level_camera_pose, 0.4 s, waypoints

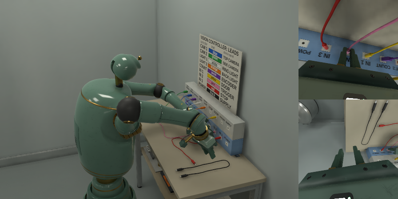R 242 749 1099, 37 90 22, -51 0 86, 31. L 341 908 1561, 67 71 22, -30 0 95, 11. Base. Camera 1766, -1 40 91, 100 3 0
R560687525537590522449500586031 L585727640567571522470500595011 B500500500

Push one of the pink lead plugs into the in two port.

R561687525537590522448500586031 L586727640568570521470500595026
